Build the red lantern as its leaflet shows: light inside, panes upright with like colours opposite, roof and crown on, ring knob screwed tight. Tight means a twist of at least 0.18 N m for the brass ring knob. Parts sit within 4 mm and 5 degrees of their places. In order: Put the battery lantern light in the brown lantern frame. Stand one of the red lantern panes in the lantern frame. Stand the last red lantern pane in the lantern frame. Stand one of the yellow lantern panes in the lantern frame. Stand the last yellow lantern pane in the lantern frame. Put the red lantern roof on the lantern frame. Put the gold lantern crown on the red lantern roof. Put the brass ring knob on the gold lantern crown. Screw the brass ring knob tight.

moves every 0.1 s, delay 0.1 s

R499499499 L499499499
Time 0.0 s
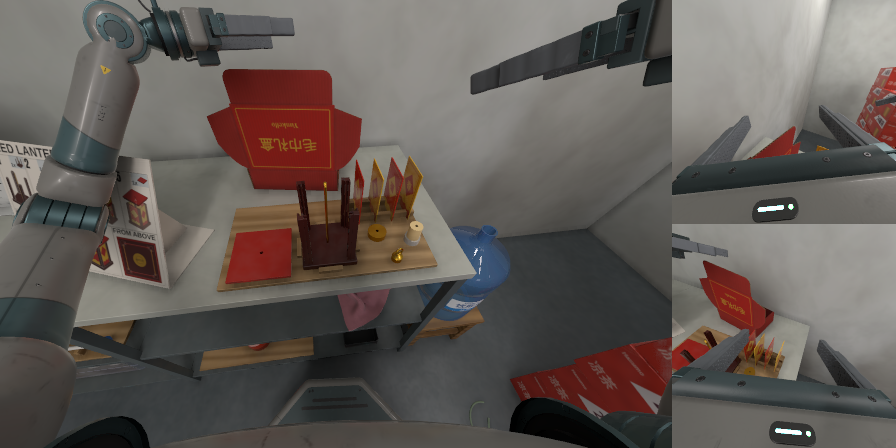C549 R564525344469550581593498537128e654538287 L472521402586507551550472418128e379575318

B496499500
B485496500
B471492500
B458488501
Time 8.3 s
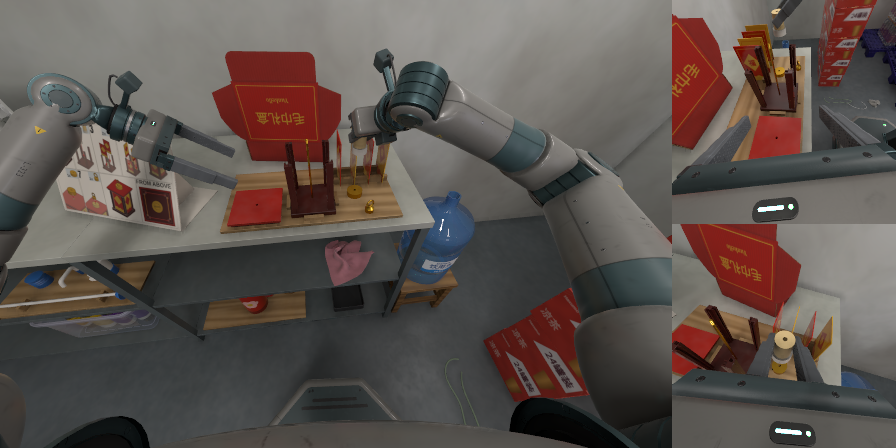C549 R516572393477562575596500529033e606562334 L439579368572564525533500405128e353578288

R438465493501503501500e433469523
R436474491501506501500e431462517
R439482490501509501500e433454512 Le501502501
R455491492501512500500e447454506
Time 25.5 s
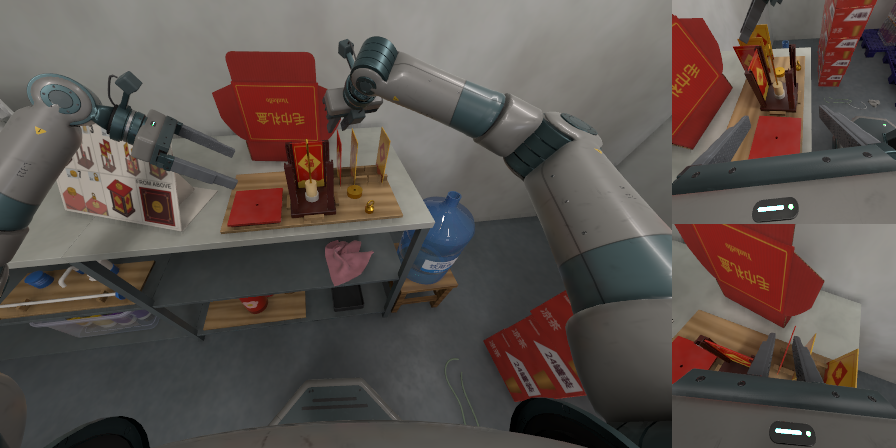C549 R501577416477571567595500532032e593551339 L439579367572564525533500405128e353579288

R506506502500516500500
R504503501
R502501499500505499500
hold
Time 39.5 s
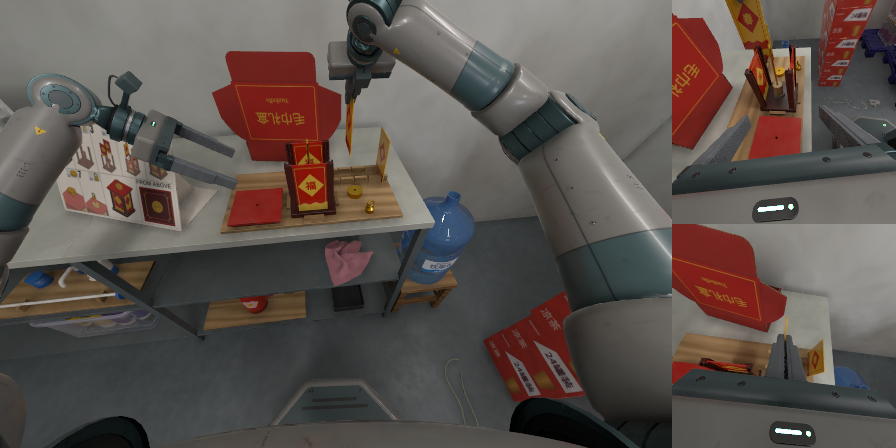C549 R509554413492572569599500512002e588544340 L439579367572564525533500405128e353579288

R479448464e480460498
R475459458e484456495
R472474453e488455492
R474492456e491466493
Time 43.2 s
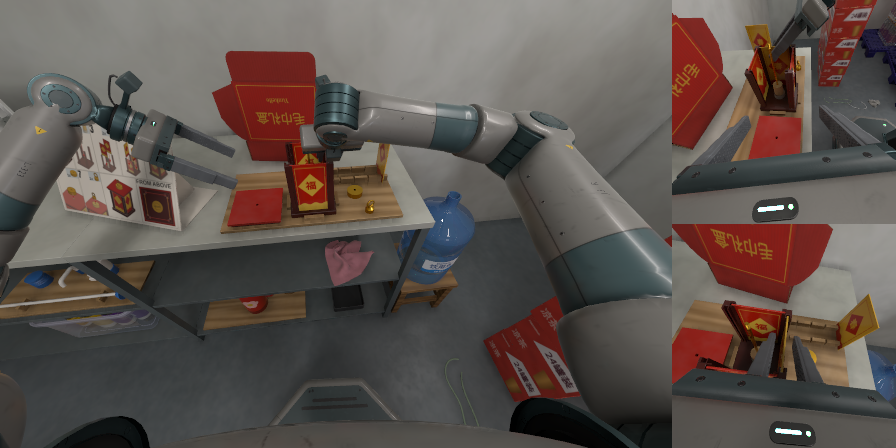C549 R495586391491572569599500513032e585551341 L439579367572564525533500405128e353579288

R509466491e504479498
R519455493e513472495
R533455504e526473491
R546465518
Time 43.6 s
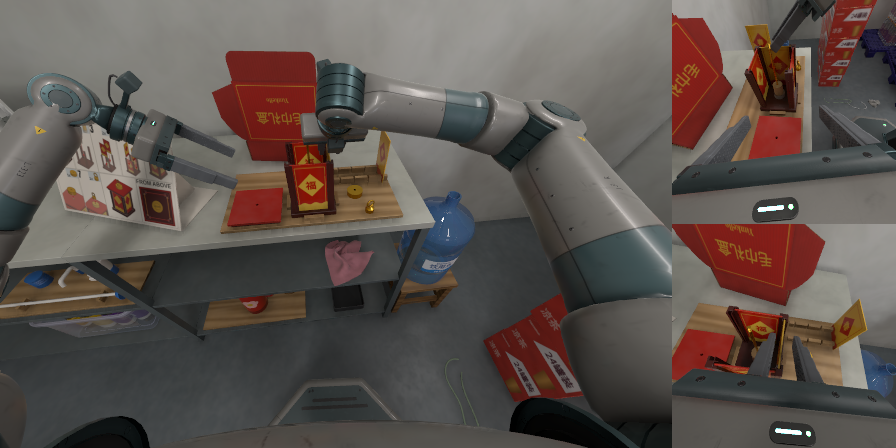C549 R497577389491571569599500513032e587545341 L439579367572564525533500405128e353579288

R555481531499501500500
R558495539
R557505543
R556511545
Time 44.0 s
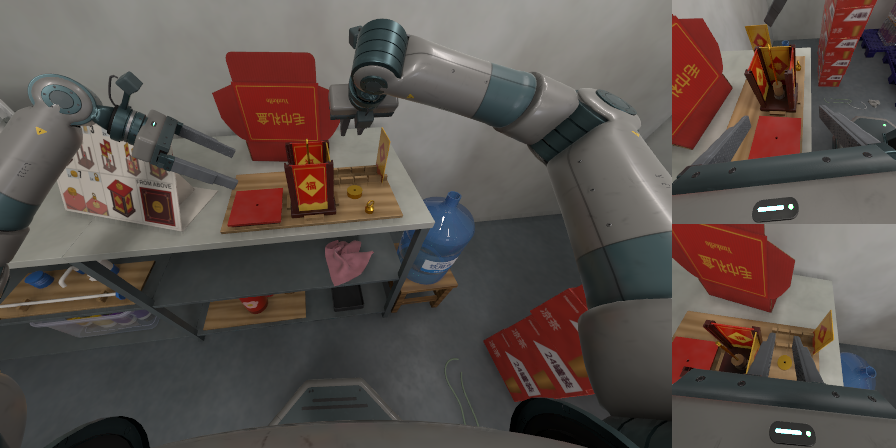C549 R513569397492572569599500512032e599542337 L439579368572564525533500405128e353579288

R554514546
R554518546
R548519542
R538519534
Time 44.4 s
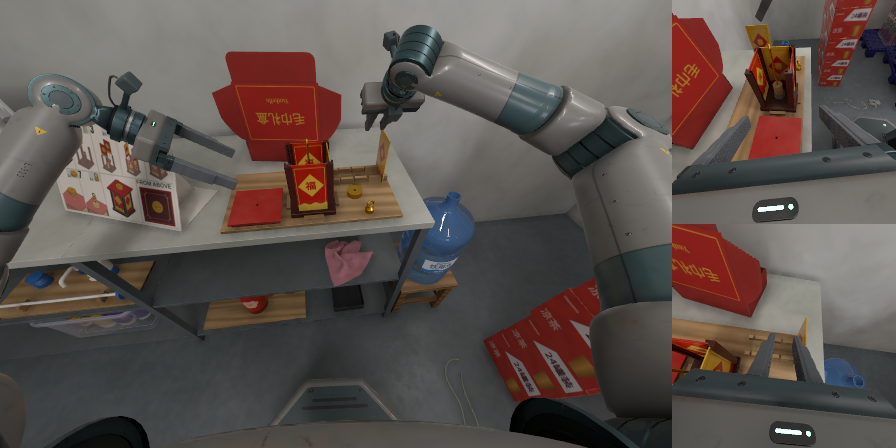C549 R530574412492572568599500512032e610547332 L439579367572564525533500405128e353579288

R525514523
R513508512
R505503504
hold
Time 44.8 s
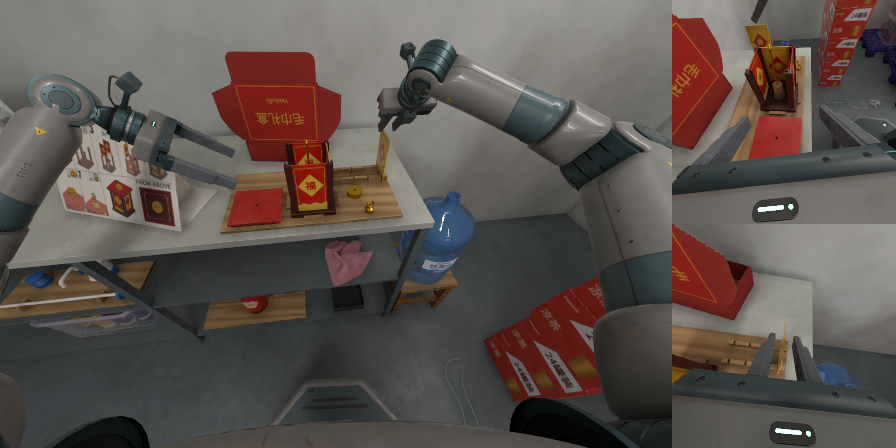C549 R540579421492572568599500512032e614551330 L439579367572564525533500405128e353579288

hold
hold
R500506501
R500513503e500506500
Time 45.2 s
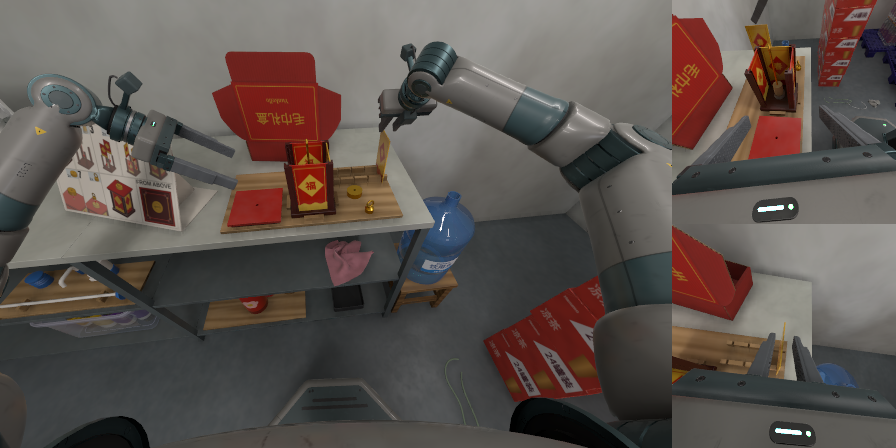C549 R541580422492572569599500512032e615551330 L439579367572564525533500405128e353579288

R500521505e498510501
R500524506e498511501
R500523506
R499518505
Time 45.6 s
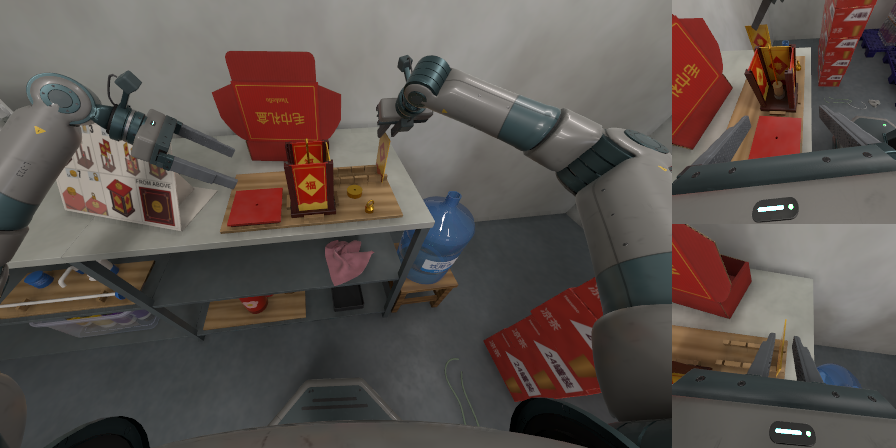C549 R540586424492572569599500512032e614553330 L439579367572564525533500405128e353579288

R500510503
R500504501
hold
hold
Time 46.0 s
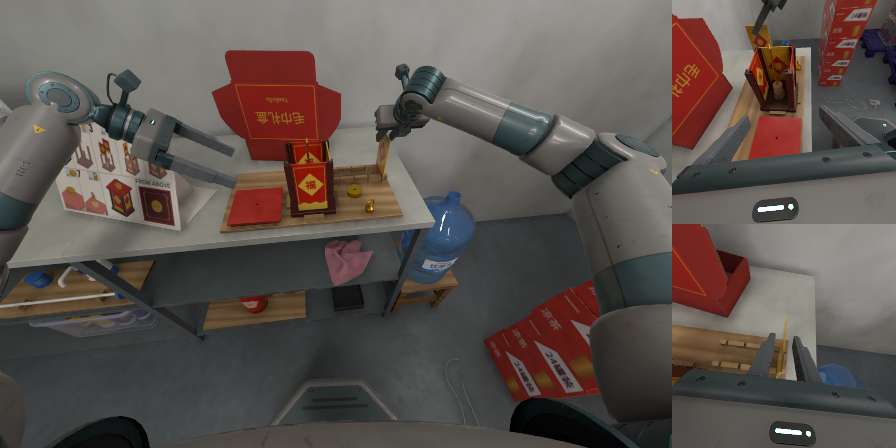C549 R540589425492572569599500512032e614555330 L439578367572564525533500405128e353579288

R501499499500500500468
hold
hold
R500499499
R500492499
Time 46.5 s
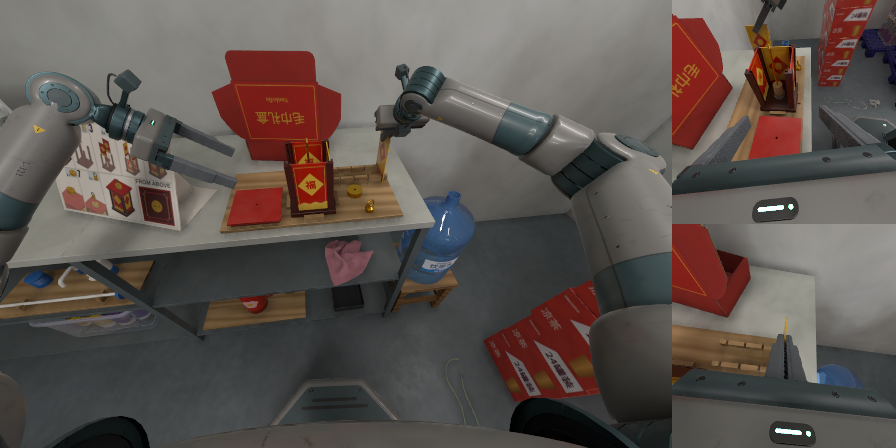C549 R540589426492572569599500512002e614555330 L439578367572564525533500405128e353579288

R501481499
R497465497
R492452494
R481445489
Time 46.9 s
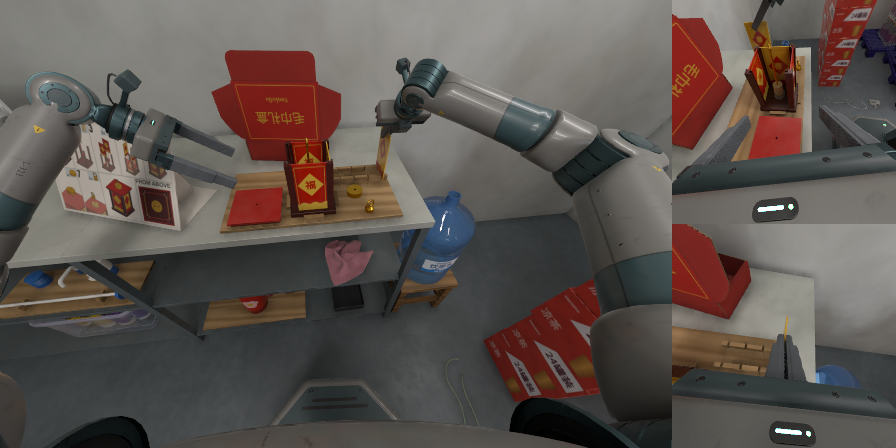C549 R540585425492572569599500512002e613553330 L439578367572564525533500405128e353579288

R469446483
R460450478
R454453475
R453454474
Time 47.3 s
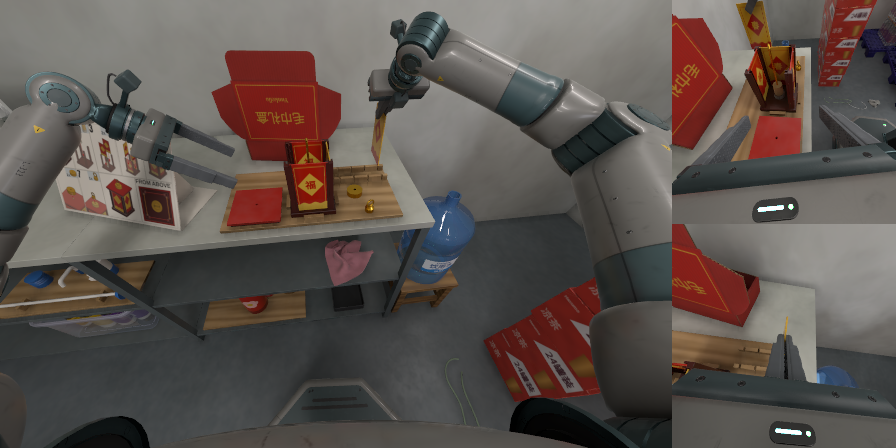C549 R531568421492572569599500512002e607544333 L439578367572564525533500405128e353579288

R452455473e463467510
R453456473
R452456473
R452456473
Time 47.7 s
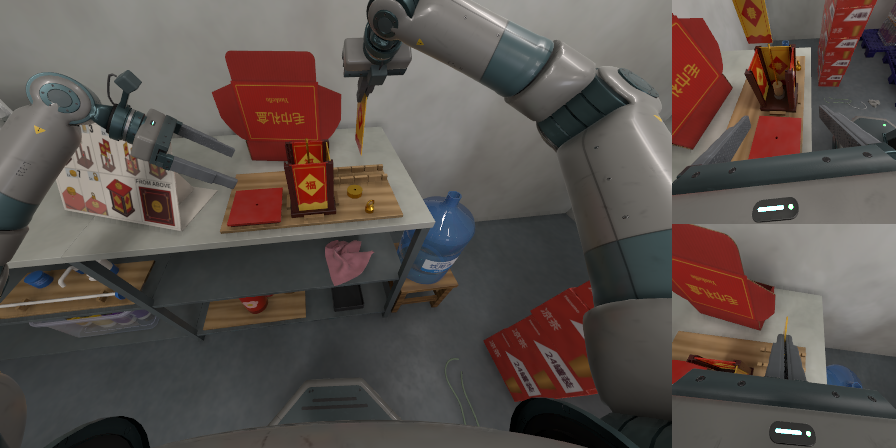C549 R516554413492572569599500512002e596533337 L439579367572564525533500405128e353579288

R452456473
R451458472501499501500
R450461471
R448468469
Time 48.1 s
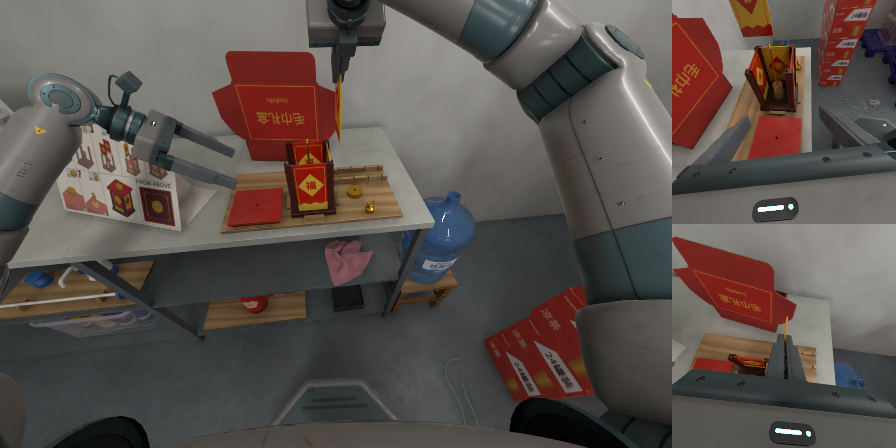C549 R500540405492572569599500512002e582523338 L439579367572564525533500405128e353579288

R445476469
R444491468
R445508469
R454522474
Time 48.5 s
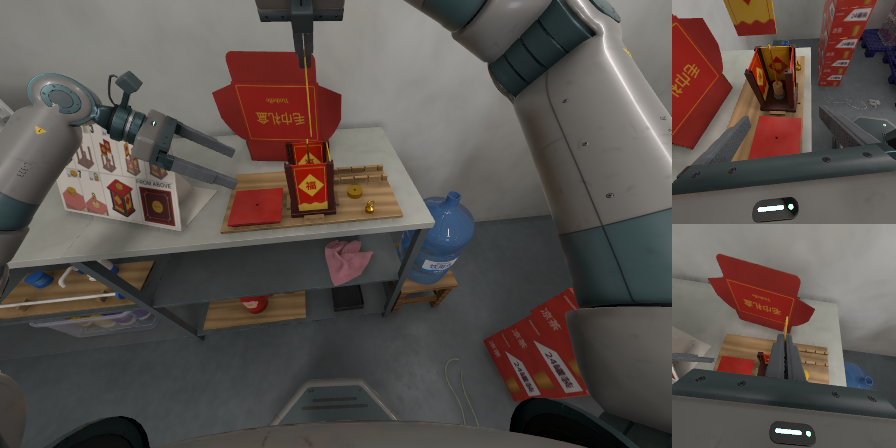C549 R482532395491572569599500512002e566515338 L439579367572564525533500405128e353579288

R467528481
R482524488
R493514494
hold
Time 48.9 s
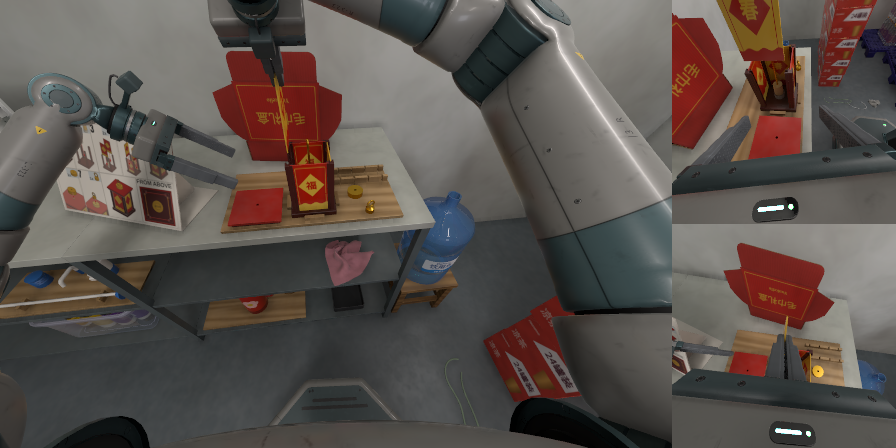C549 R469539388491572569599500512002e556517338 L439579368572564525533500405128e353579288

hold
hold
hold
R501505499
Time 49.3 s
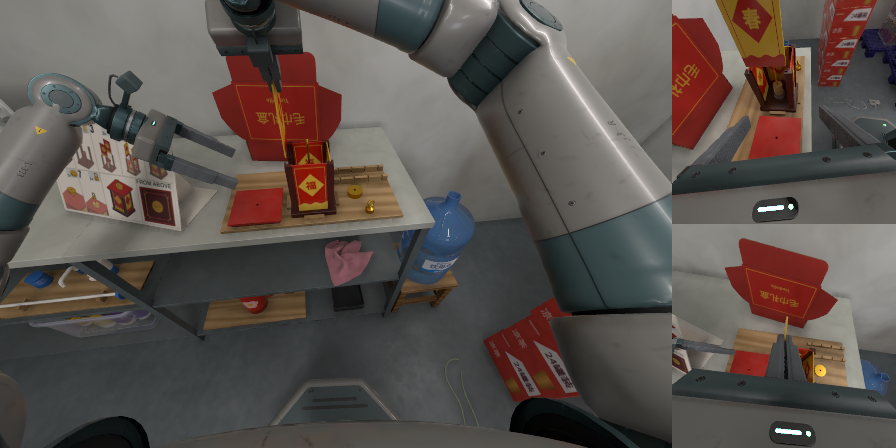C549 R468541388491572569599500513002e555518339 L439579367572564525533500405128e353579288

R501511498
R502514498
R502514499
R502514499
